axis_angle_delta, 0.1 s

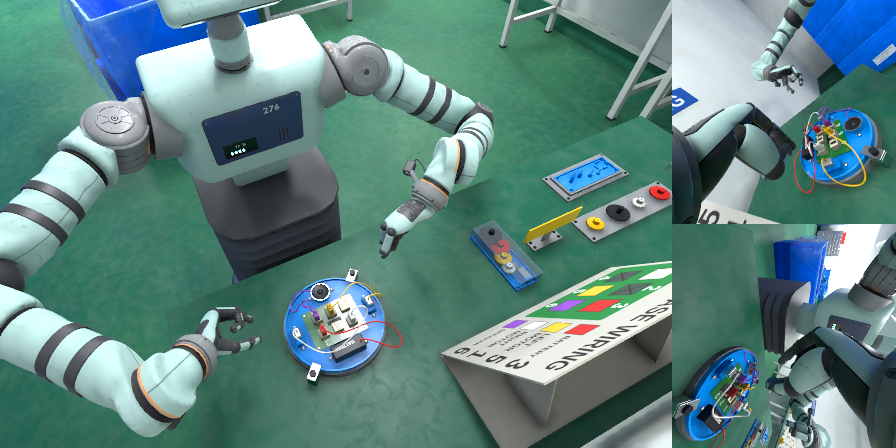R 443 -142 149, -1 73 -68, -100 -2 -2, 14, tips 12 21 105, 13 58 105, 6 36 62. L 415 124 153, 15 -38 -91, -32 86 -41, 0, tips 18 -37 67, 15 -39 104, 5 -37 63. Base. Camera 774 -98 771, -59 22 -78, 42 91 -6

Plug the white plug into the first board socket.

right position: 0.0 -0.6 0.1; rotation: -0.44 0.63 0.64 0.3; gripper: 1.4; thumb: 0.0 0.0 0.0; index: 0.0 -0.1 0.0; middle: 0.0 0.0 0.0
left position: -0.7 1.8 1.2; rotation: -0.05 0.87 -0.49 0.4; thumb: 0.0 0.0 0.0; index: 0.0 -0.1 0.1
base: 0.0 0.0 0.0
